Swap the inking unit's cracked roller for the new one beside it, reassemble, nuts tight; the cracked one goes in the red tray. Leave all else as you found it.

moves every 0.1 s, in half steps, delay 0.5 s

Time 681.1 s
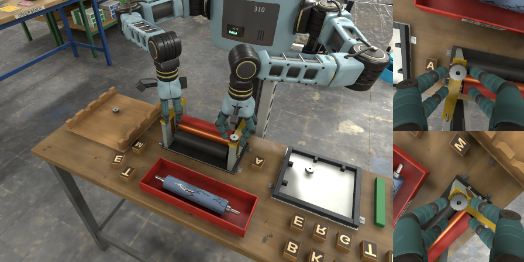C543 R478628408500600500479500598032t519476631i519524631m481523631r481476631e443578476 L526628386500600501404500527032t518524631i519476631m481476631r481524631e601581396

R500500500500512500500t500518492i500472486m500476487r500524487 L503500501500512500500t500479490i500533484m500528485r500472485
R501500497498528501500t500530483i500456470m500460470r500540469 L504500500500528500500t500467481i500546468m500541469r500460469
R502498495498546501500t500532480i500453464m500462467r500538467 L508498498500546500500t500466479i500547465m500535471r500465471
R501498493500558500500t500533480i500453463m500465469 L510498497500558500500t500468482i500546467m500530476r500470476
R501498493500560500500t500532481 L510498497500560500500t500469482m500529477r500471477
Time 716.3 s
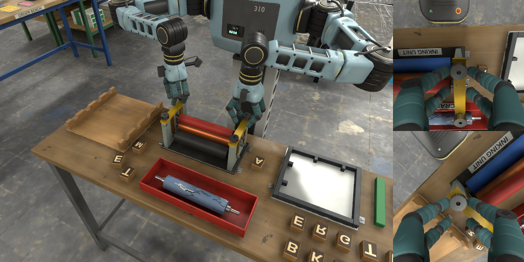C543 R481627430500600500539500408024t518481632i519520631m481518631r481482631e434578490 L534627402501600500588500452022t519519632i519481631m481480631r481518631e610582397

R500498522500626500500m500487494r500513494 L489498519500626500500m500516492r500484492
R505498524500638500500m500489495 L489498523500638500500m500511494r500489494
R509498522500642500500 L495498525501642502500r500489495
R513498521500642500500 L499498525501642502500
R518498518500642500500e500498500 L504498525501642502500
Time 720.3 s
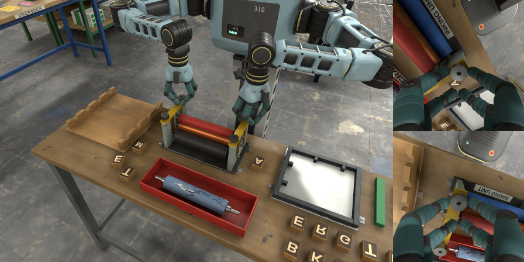C543 R485627427500600500600500497028t518478631i519522631m481510628r481490628e436579486 L539628403501600500581499559028t519522631i519478631m481489627r481509627e615581397

R507500523500358500500m500502500r500498500 L492500524500358500500
R503500523500358500500 L488498521500358500500
R498500523500358500500e490498516 L485498519500358500500
R494498523500358500500e492494515 L483498515500356500500m500499500
R489498523500358500500e491492518 L480500510500358500500
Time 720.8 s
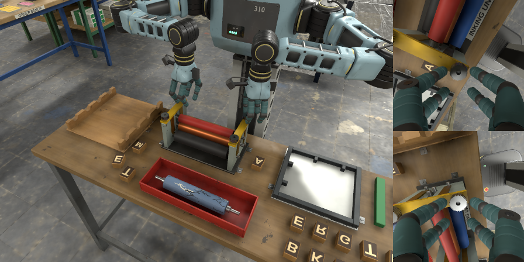C543 R489627429500600500553500585033t518476631i519525631m481523631r481478631e437579485 L541628407500600501490499599032t519524631i519476631m481477631r481523631e617581398

R486500521500358500500 L479500506499358498500
R483500515500358500500 L479500502499358498500
R481500512500358500500 L479498497500356500500
R479498506500358500500 L480498492500356500500
R479498502500358500500 L483498488498358501500
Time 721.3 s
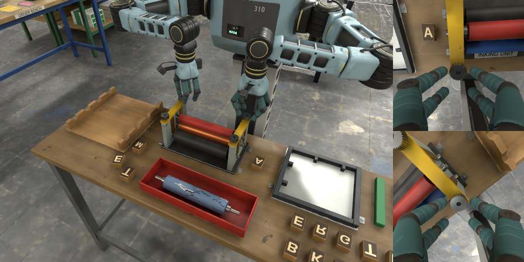C543 R489627434500600500453500588033t518476631i519525631m481524631r481476631e436579487 L539627411499600500408499540032t519524631i519476631m481477631r481523631e614581397

R479498497500356500500 L486500485500358500500
R481500494500356500500 L489500483500358500500
R483500488500358500500 L495500480500358500500e497498499
R486500485500358500500 L499498480500358500500
R491498482500358500500e503494492 L505498479500358500500
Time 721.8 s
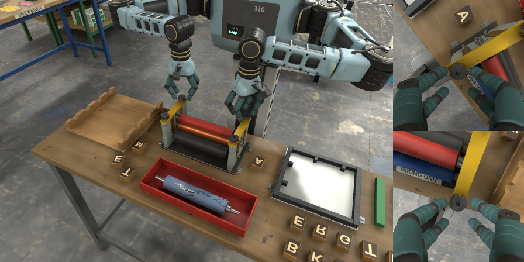C543 R485628436500600500400500503033t518476631i519525631m481524631r481476631e433579492 L534627410500600500420500440032t519524631i519476631m481476631r481523631e609582397

R495498480500358500500e504490489 L510498479500358500500
R499498480498358501500e506494486 L513500482499358498500
R502498481498364501500 L515500486499366498500
R504500487500404500500 L512500492500404500500
R504500494500448500500
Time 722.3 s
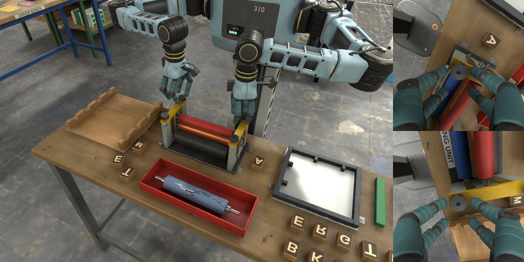C543 R481628434500600500448500415033t518476631i519525631m481524631r481476631e433579493 L532628406500600500512500401032t519524631i519476631m481476631r481523631e607582397

R502500499 L503498501500482500500
hold
hold
hold
R501498502500502500500t500506500i500494500m500494500r500505500 L501500502498502501500t500495500i500506500m500505500r500495500
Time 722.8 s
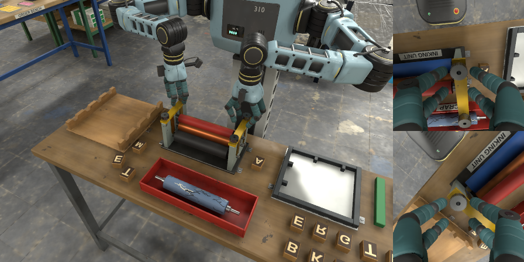C543 R481628430500600500536500407033t518476631i519525631m481524631r481476631e434578490 L534628402500600500586500449032t519524631i519476631m481476631r481523631e609583397

Rt500510500m500490500r500510500 L501500502498504501500m500510500r500491500
R501498502500504500500t500505500i500494500m500495500r500506500 Lt500495500i500506500m500504500r500496500
R502500504500504500500t501500500i500494500m500495500r500504500 L501498502500504500500i500506500m500505500r500496500
R501500502500506500500t500508497i500490496m500491497r500508497 L501498502500506500500t500493498i500510497m500509497r500492498
R500500504500516500500t500522490i500470484m500471485r500528485 L499498503500516500500t500479490i500530484m500529485r500471485
R499498512500554500500t500534480i500456468m500459469r500542469 L495500507500552500500t500468481i500545467m500542469r500458469
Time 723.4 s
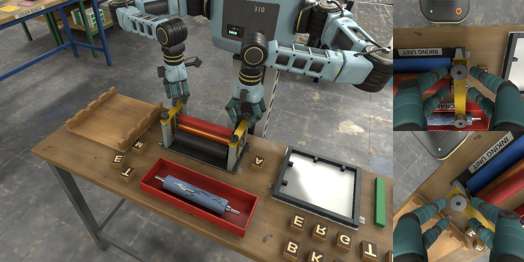C543 R481628430500600500540500408031t518477631i519524631m481523631r481477631e434579490 L534628402501600500588500452030t519523631i519477631m481477631r481523631e610583397

R500498518500598500500t500535478i500453463m500463469r500537469 L491498513500596500500t500466479i500547461m500537468r500463468
R502498521500628500500t500534480i500454465m500468473r500533473 L489498519500626500500t500467481i500547463m500533473r500467473
R505498524500642500500t500533481r500532474 L489498523500640500500t500468481
R509498522500644500500m500469474 L495498525500642500500t500468482i500546464m500532474
R513498521500646500500t500532481i500455466r500531475e498498505 L499498525500642500500t499469482m500531474r500468474
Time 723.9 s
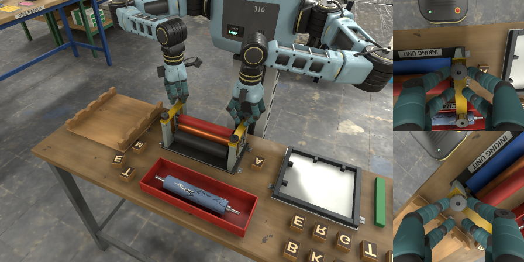C543 R481628430500600500536500407020t519482631i519518631m481508628r481491628e434579490 L534628402500600500586500448020t519518631i519482631m481492628r481509628e610583397

R518498518500646500500e503496496 L504498525500642500500
R521498514500646500500e502494495 L508498525500642500500i500545465m500531475r500469475
R522498509500646500500 L513498522500642500500
R522498504500646500500 L516498519500642500500t501469483e512494501
R524498499500646500500 L519498515500644500500
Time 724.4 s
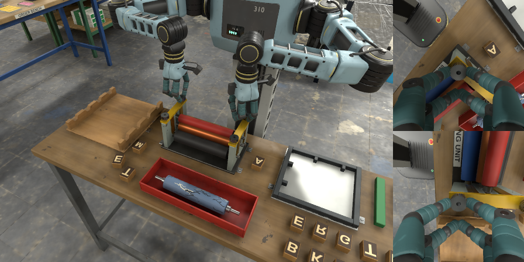C543 R481628434500600500452500412018t518483630i519517631m481504626r481495626e433579493 L532628405500600500518500402018t519517630i519483631m481496626r481505626e607583397

R522498495500646500500 L521498512500644500500
R520498490500644500500 L523498506498644501500
R518498487500644500500 L525498501498642501500
R514498484500646500500 L522498495500642500500
R511498481498646501500 L521498492500642500500
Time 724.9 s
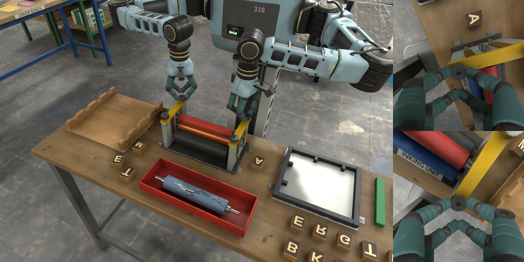C543 R485628437500600500400500500018t518483630i519517631m481504626r481495626e433579492 L534628410500600500423500436018t518517630i519483631m481496626r481505626e609582397

R505498479498646501500 L518498487500642500500
R501498479498642501500e505494488 L514498484500640500500t499470484i500545466m500530476r500469476
R495498482497630499500 L510498484500630500500
R495498485499616498500 L505498484500616500500e507492501
R492498488500604500500 L504498485501602502500
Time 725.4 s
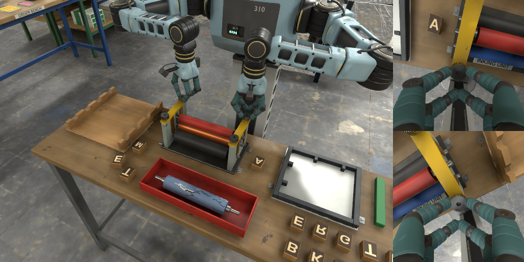C543 R489628434500600501451499587018t518483630i519517631m481504626r481495626e435579487 L538628411500600500406500535018t519517630i519483631m481496626r481505626e613582397

R491498491500594500500 L500498487501594502500
R492498493498586501500 L499498489500586500500
R491498496498578501500 L497498490500580500500
R492498497500572500500 L496498491500572500500
R492498497500568500500 L496498493500566500500
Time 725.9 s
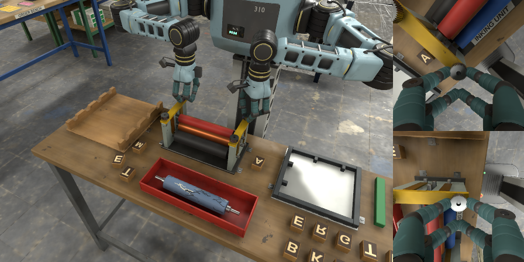C543 R489628430500600500548500588018t518483630i519517631m481504626r481495626e437579485 L541628407500600500478500597018t518517630i519483631m481496626r481505626e616581398

R493498499500562500500 L495498494500562500500
R491498500501558502500 L496498496500558500500
R494498501501550502500 L496498496501552502500
R494498501500544500500 L496498497501544502500t500471484m500529477r500470476
R496498502500530500500 L497498499500528500500
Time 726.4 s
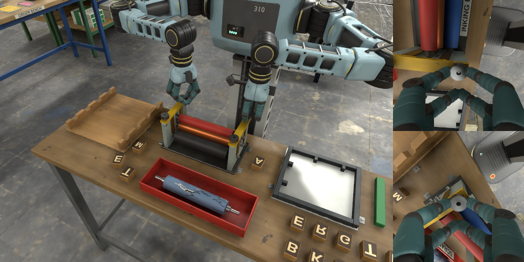C543 R487628428500600500590500543018t518483630i519517631m481504626r481495626e437579485 L541628404500600500540499592018t518517630i519483631m481496626r481505626e617581398

hold
L499498503500506500500
hold
hold
R498498501498520501500 L496498500500534500500
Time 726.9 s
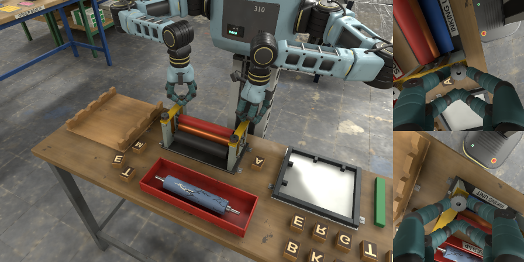C543 R485628427500600500600500503018t518483630i519517631m481504626r481495626e436579486 L540628403500600500573500568018t519517630i519483631m481496626r481505626e616581398

R495498503498540501500 L492498497500562500500
R495498503500546500500 L490498498500570500500
R495498503500540500500 L493498499500554500500
R498498505500526500500 L496498502500530500500
Rt501531483m500469475 L499498503500514500500t498470484i501545465m500530476r500469476
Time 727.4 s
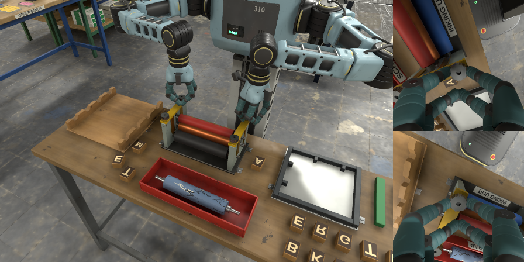C543 R485628427500600500600500497018t518483630i519517631m481504626r481495626e436580486 L540628403500600500577500564018t520517630i519483631m481496626r481505626e616581398

hold
hold
hold
Rt501517493i499474487m500483490r500517490 Lt499484494i501527487m500517490r500483490
Rt500499500i500499500m500500499r500499500 Lt501500500i500499500m500501500r500500499
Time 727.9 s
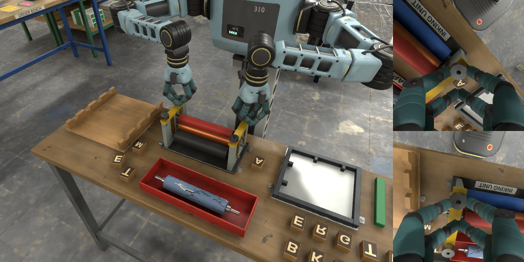C543 R484628427500600500596500472018t517484630i519517631m481504626r481495626e436580487 L538628402500600500595500532018t520517630i519483631m481496626r481505626e614581397

Rt500498500i500502500m500502500r500498500 Lt500502500i500498500m500498500r500502500
Rt500496500i500504500m500504500r500496500 Lt500504500i500496500m500496500r500504500
Rt501490500i500510500m500514502r500486502 L499498503t499510500i500490500m500485502r500514502
Rt501483500i500516499m500521503r500479503 Lt498516500i500484499m500478503r500521503
R501498502t501488501i500512500m500521504r500480504 Lt498510500i500488499m500479503r500520503
Rt501495501i500506500m500515503r500486503 Li500494499m500485502r500514502
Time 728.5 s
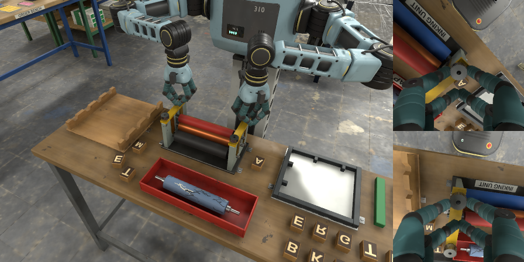C543 R484628427500600499595500470021t517481630i519518631m481506627r481494627e436580487 L538628402500600500595500530021t521519630i519481631m481495627r481507627e614581397

Rr500492501 Li500499500r500508501
Rm500505500 Lm500495501
Rr500497500
Rm500502500
R501496502 L501496502
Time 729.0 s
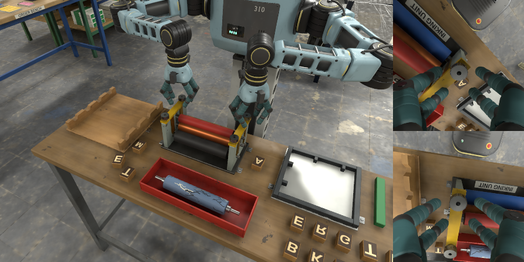C543 R484628427500600500595500469051t518466631i519532631m481526630r481474630e436580487 L538628402500600500595500530050t519533631i519467631m481474630r481527630e614581397

R501488502 L501488502
R501474502 L501474502
R501456502 L501456502
R499446507500494500500 L506444504500496500500
R495444516500486500500 L513444507500488500500
R489446532500470500500 L527446513500470500500
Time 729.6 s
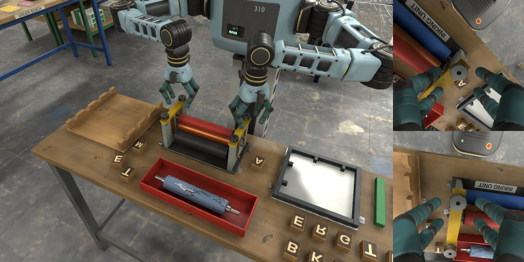C543 R484628427500600500595500469050t519467631i519533631m481533631r481468631e436580487 L538628402500600500595500530050t518533631i519467631m481467631r481532631e614581397

R482448554501450502500e491490518 L546448520500448500500e536474509
R474448578500424500500e472480561 L567448527500424500500e556472519
R463448601500400500500 L587448535500400500500e578474526
R459454610502392499500 L594454540502392499500e581478533
R463460604503400501500 L589460538502400499500
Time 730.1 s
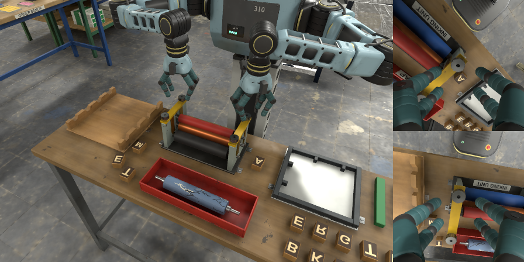C543 R484619428500600499596500472050t519467631i519533631m481533631r481467631e436576487 L539619402500600500595500532050t518533631i519467631m481467631r481532631e614578397

R472474581503420501500 L571472529501420497500
R480484557503444501500 L549484518501444497500
R488494533503466501500 L530494510501466497500
L514498506502484499500
R499500507
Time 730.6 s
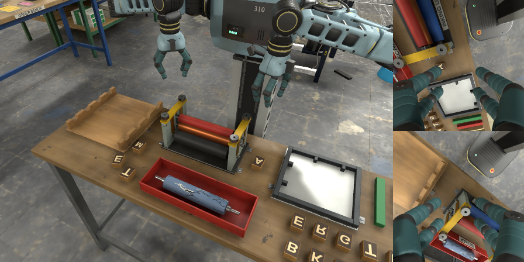C543 R478608444500600499596500527050t519467631i519533631m481533631r481467631e430573501 L553608407499600500563501577050t518533631i519467631m481467631r481532631e627572401

R502500504500498500500
L501500502
hold
hold
hold
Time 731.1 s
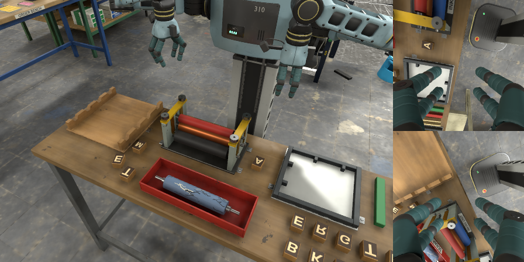C543 R474605456500600500578500563050t519467631i519533631m481533631r481467631e428573513 L563605411500600500527500596050t518533631i519467631m481467631r481532631e636571406

hold
hold
hold
hold
hold
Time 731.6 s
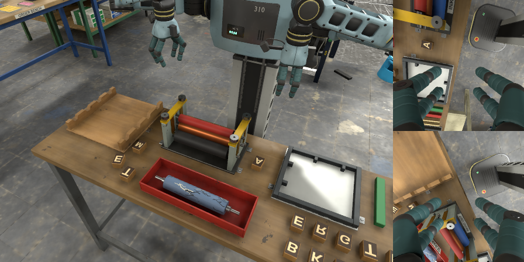C543 R474605456500600500577500564050t519467631i519533631m481533631r481467631e428573513 L563605411500600501527499596050t518533631i519467631m481467631r481532631e636571406

hold
hold
hold
hold
hold
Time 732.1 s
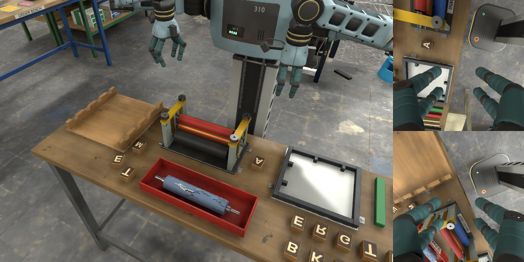C543 R474605456500600500577500564050t519467631i519533631m481533631r481467631e428573513 L563605411500600501527499596050t518533631i519467631m481467631r481532631e636571406

done
